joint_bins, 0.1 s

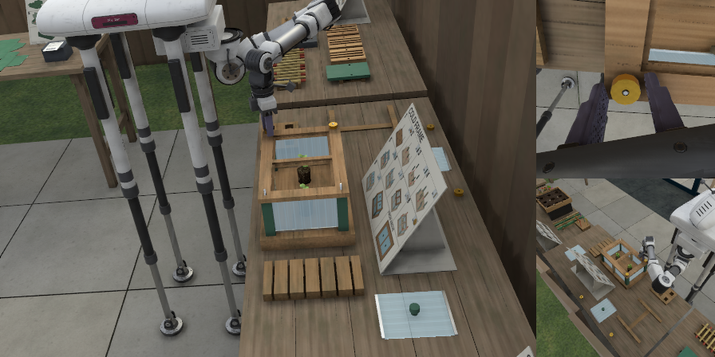R joints -17 109 73 145 66 83 -147, 369 -230 190, 0 0 -100, 31 -95 0, 37. Torso joints 613. Base. Camera 519 -1766 1058, -9 82 -56, 99 3 -11

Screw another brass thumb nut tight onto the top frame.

127 128 128 128 128 127 125 86 128 128 128 128
